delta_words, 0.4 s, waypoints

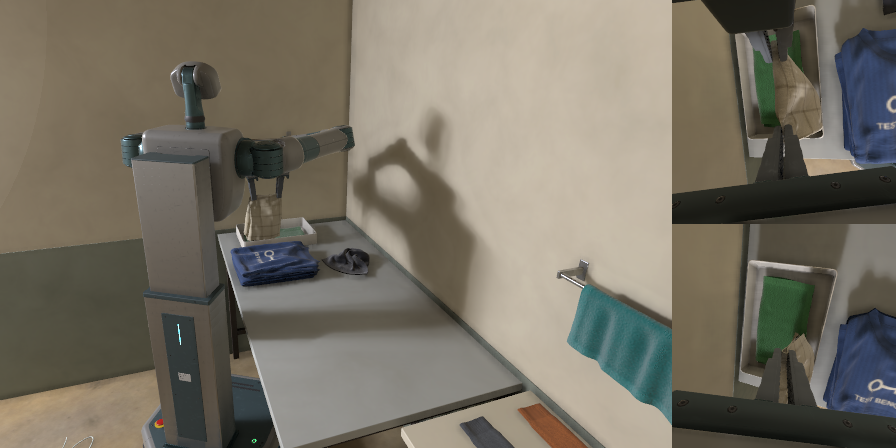R -267 639 2050, -13 97 19, 35 22 -91, 10. L -381 640 2006, 4 97 26, 39 22 -89, 4. Base. Camera 900, 1 36 93, 100 -2 0

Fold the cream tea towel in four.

R right 19 up 30 away 2 cw 12 tipleft 2 close 5 L right 20 up 31 away 11 cw 12 tipleft 2 open 1 B500500500
